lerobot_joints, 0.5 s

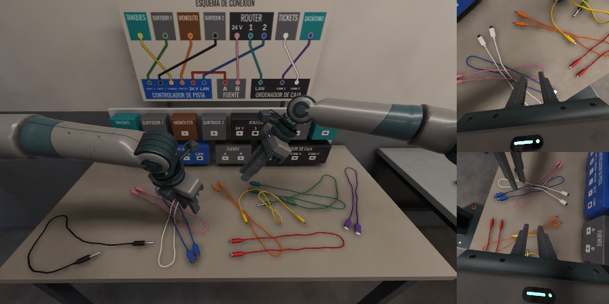R joints 97 38 -96 102 114 -60 -37, 597 -56 170, -5 54 -84, 100 8 -1, 22. L joints 99 38 -101 130 78 -76 66, 513 115 112, 23 -11 -97, -46 -89 -1, 30. Torso joints 648. Base. Head 0 36. Camera 141 0 590, 81 0 -59, 0 -100 0
{"right_j1.pos": 96.5, "right_j2.pos": 38.4, "right_j3.pos": -95.7, "right_j4.pos": 101.8, "right_j5.pos": 113.9, "right_j6.pos": -59.9, "right_j7.pos": -36.9, "right_grip.pos": 17, "left_j1.pos": 98.6, "left_j2.pos": 37.9, "left_j3.pos": -100.6, "left_j4.pos": 129.6, "left_j5.pos": 78.1, "left_j6.pos": -75.6, "left_j7.pos": 66.3, "left_grip.pos": 24, "t1.pos": 648.3, "forward.pos": 0.0, "left.pos": 0.0, "turn_left.pos": 0.0, "pan.pos": -0.1, "tilt.pos": 36.0}

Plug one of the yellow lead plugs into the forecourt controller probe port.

{"right_j1.pos": 91.5, "right_j2.pos": 13.1, "right_j3.pos": -93.6, "right_j4.pos": 75.5, "right_j5.pos": 119.2, "right_j6.pos": -68.1, "right_j7.pos": -58.0, "right_grip.pos": 17, "left_j1.pos": 93.7, "left_j2.pos": 31.7, "left_j3.pos": -102.5, "left_j4.pos": 127.4, "left_j5.pos": 71.8, "left_j6.pos": -74.2, "left_j7.pos": 70.4, "left_grip.pos": 24, "t1.pos": 647.2, "forward.pos": 0.0, "left.pos": -0.1, "turn_left.pos": 0.0, "pan.pos": -0.2, "tilt.pos": 36.0}
